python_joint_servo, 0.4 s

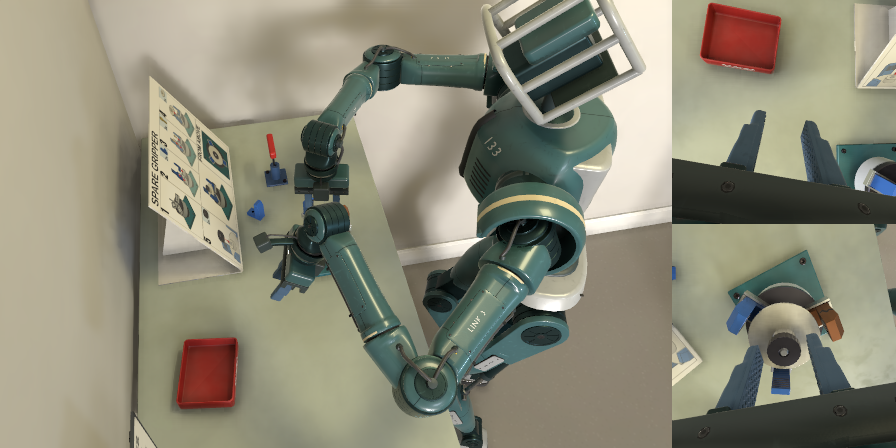R joints 87 2 -82 81 -95 97 159, 442 66 1011, 1 0 -100, -99 -15 -1, 44. L joints 64 63 -51 119 -116 95 56, 478 300 1054, 44 7 -89, 16 -99 0, 36. Torso joints 423. Base. Camera 249 908 2006, 12 -63 -77, -98 -18 -1
right.servo_j([1.519, 0.040, -1.439, 1.413, -1.650, 1.691, 2.780])
right.gripper.move(0.044)
left.servo_j([1.120, 1.094, -0.887, 2.080, -2.022, 1.661, 0.983])
left.gripper.move(0.036)
torso.move(0.423)
base.move(0.000, 0.000, 0.000)

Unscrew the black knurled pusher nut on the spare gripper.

right.servo_j([1.510, 0.041, -1.444, 1.414, -1.658, 1.685, 2.832])
